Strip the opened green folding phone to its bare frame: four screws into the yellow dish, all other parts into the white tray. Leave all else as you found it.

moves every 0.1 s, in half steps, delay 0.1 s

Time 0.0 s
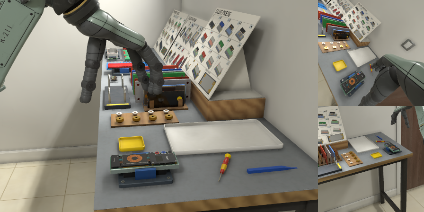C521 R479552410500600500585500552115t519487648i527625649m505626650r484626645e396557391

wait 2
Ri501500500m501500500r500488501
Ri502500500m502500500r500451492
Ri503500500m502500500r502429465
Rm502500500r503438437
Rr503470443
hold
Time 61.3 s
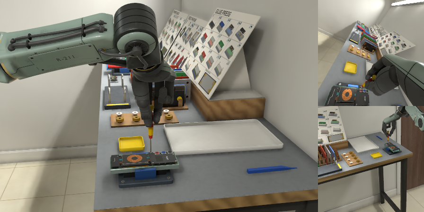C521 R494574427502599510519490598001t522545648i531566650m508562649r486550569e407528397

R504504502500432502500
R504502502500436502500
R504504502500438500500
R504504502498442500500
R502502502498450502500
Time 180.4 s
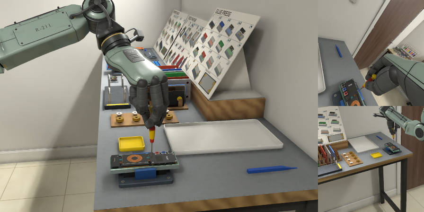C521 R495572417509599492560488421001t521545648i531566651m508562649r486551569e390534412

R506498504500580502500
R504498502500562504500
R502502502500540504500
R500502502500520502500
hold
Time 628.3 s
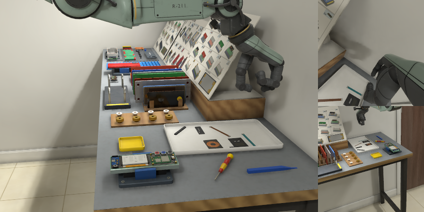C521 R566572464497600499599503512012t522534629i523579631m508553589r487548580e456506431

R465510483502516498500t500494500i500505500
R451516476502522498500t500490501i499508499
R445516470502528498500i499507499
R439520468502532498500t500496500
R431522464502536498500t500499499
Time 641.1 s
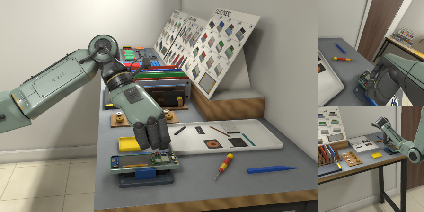C521 R496594425523597505544494410000t522543628i524569630m508552589r487548580e393573416

R453518456502542500500
R465522467502540500500
R481516481500526500500
R494508494
hold
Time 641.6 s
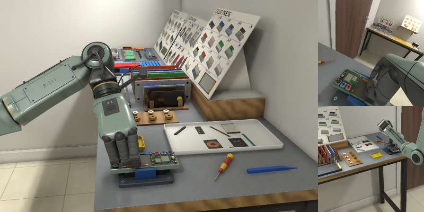C521 R486598416525597499513495401000t522543629i524570630m508552590r487548580e389574414

R500500500
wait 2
R500508500
R500516500
R500516500
R500510500
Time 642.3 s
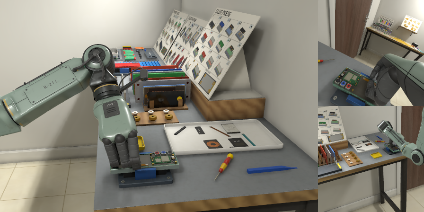C521 R486600415525597499514495401000t522543629i524570630m508552590r487548580e388574414

R500506500
hold
Ri500500501
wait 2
Rt500503500i500498501
Rt500505500i500496501
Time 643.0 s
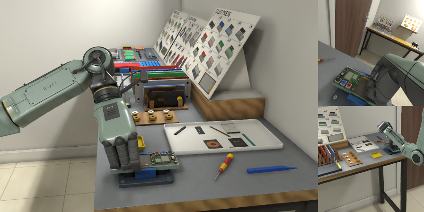C521 R486601415525597499513495401000t522543629i525569630m508552590r487548580e388574413

hold
R500504500t500499500i501496501
Rt500500499i500499500
Rt500503498i500498498m500500498r500500498
Rt500506497i500497498m500499496r500500496
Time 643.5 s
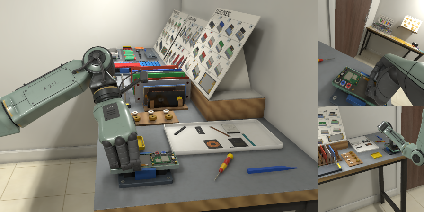C521 R486601415525597499513495401000t522544629i525565630m508552589r487548580e388574413

hold
Rm500500496r500500496
Rt501505498m500500496r500500497
R500502500m500500496r500500497
R500498500m500500496r500500497
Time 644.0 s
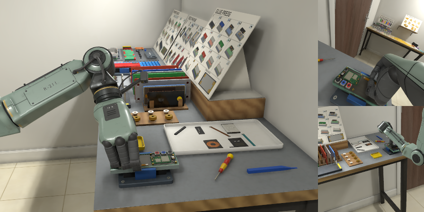C521 R486601415525597499513495401000t522545628i525566630m508552583r487549574e388574413

R500494500500502502500
R500488500500502506500m500500496r500501497
R502482500498500510500t500503499i500498499m500501497r500501497
R504474500498498514500t500502499m500501499r500502499
R502478500498498514500m500501502
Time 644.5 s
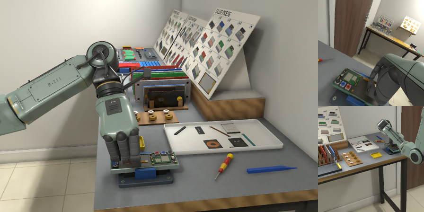C521 R486598415519598497513495401000t522545629i525566630m508552578r487550570e391573415

Rt501502499m500500503r500500502
R500498500
hold
hold
R513494516500496500500
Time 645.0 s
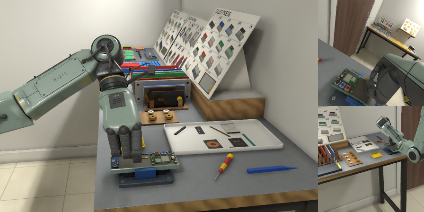C521 R486596415515599497514495401000t522545629i525566630m508553581r487550572e395572416

R527490537500494502500
R542490557500492502500
R554496572502488500500
R561502580502488500500m500500501r500500501
R563506584502488502500t501503498
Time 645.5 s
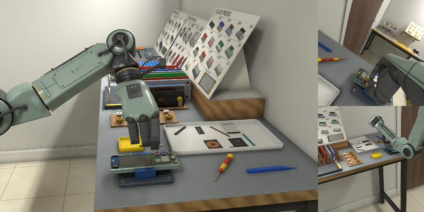C521 R496594429514599498522495403000t522545629i525566630m508553581r487550572e403569422

R565508586502488500500t501504498i501497499m500500499r500500499
R565510588502488500500m500501497r499501498
R563510586502486500500t501505498i501496498r500501497
R559512580502486500500m500501497r500501497
R548522566502490498500m500501498
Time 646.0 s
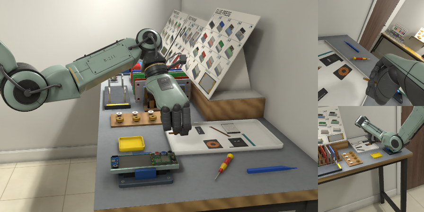C521 R514597453512599500533496406000t522546629i525566630m508554579r486551570e419559435

R536534549502494498500t501506497i500495497m500500498r500501498
R525540533i500495498
R517538523502498498500
R510530512
R502522504t501504498i501496498
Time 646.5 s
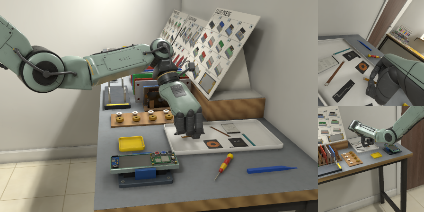C521 R522606464512599501537496407000t522545629i525566631m508554576r487552568e427550443

R500512500t500501499i500499499
Rt500499500i500501500
hold
Rt500498500i500502500
Rt500497500i499504500m500499504r500498504
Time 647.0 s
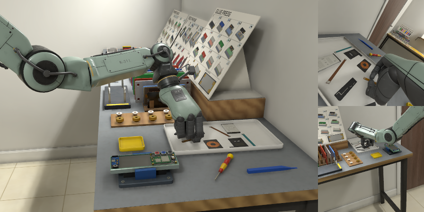C521 R522608464513599501537496407000t522545629i525567631m508554576r487552568e428550443

Rt500494500i499507500m500500507r500497507
Rm500500507r500497508
Rm500500507r500499507
Rm500499506r500500505
hold
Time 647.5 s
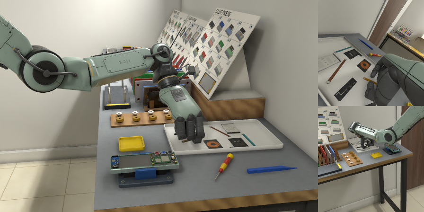C521 R522608464513599501537496407005t522539629i524574631m508553585r487548577e428550443

Rm499500503r500500502
hold
hold
R500494500m500500501
R500482500e500484500
R500466500e500466500
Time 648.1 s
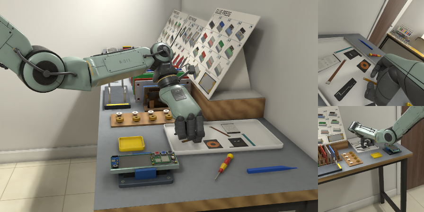C521 R522607464513599501537496407006t522538629i524574631m508552589r487549579e428550443

R500454500e500458500
R498452500e500460498
R500454500e500460498
R500460500e500460500
R500464500e500460500
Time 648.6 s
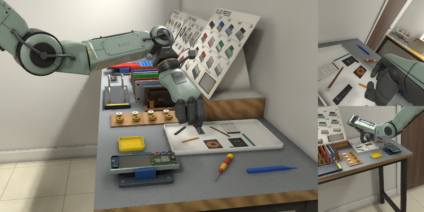C521 R522595464513599501537496407006t522538629i524574631m508552589r487549579e428540443

R500476500e500462500
hold
hold
hold
hold
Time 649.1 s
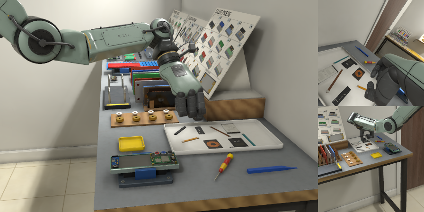C521 R522591464513599501537496407006t522538629i524574631m508552589r487549579e428533443

hold
R487500482500502500500
R471502459500506502500
R456508435500512502500
R445508416500516502500
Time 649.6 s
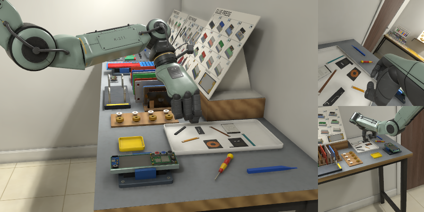C521 R518591458512599501534497406006t522538629i524574631m508552589r487549579e425536440

R437510408498518502500
R437510410498518502500
R445514418498518502500
R454518432498514502500
R466522447498510502500
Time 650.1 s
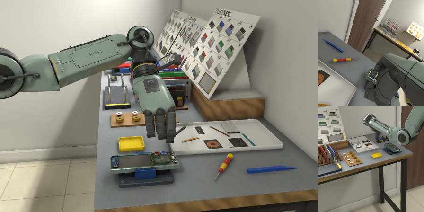C521 R502594435511599499519497402006t522538629i524574631m508552589r487549579e411548427

R475522461498508502500
R487514480
hold
R500500500
hold
hold
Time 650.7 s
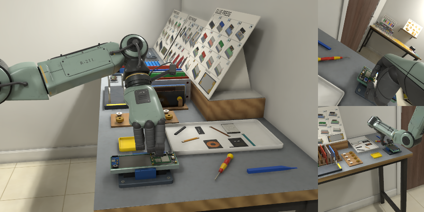C521 R498598428510599498514496401006t522538629i524574631m508552589r487549579e406551422

R500504500
R500510500
R500510500
R500506500500500498500
R500504500
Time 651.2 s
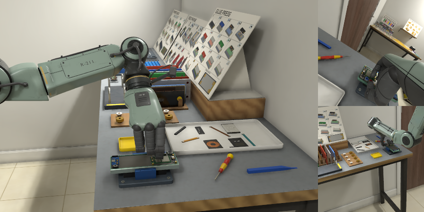C521 R498600428511599498514496401006t522538629i524574631m508552589r487549579e406551422

hold
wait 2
Rt500503500i500496500
Rt500505500i500495500
Ri500495500
Rt500504500i501495500
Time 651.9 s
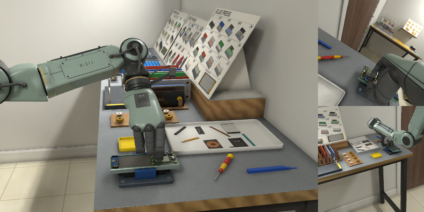C521 R498600428511599498514496401002t522541629i524571631m508552589r487549579e405551422

Rt501498500i501495500
Ri501495500
Rt500501498i500498498
Rt500505498i500497497m500500497r500500498
Rm500500496r500500496
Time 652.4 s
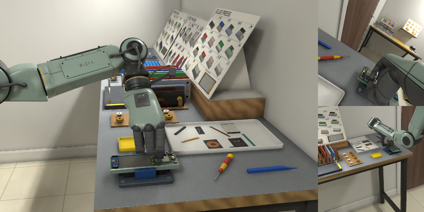C521 R498600428511599498514496401000t523540629i525566631m508552589r487549579e405551422

Rt500506498i501496498
R500498500i501495498m500500496r500500496
R500494500i501494497m500500496r500500497
R500484500498500504500r500500497
R500474500498500510500t501506498m500500496r500501497
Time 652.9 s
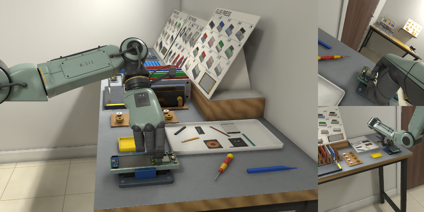C521 R498600428511599498514496401000t522542629i525567631m508553584r487549574e405551422

R502476502500500510500
R502488502t501506497m500500496r500501497
hold
Rm500501497r500501497
hold
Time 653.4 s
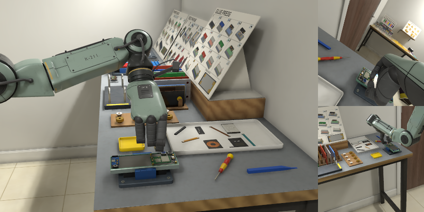C521 R498596428506600497514496401000t522542629i524567631m508553578r487550570e408550423

R510496504500490500500
R526490515500468500500m500501499r500501499
R543490527500450500500
R557494536500438500500
R569498544500430498500
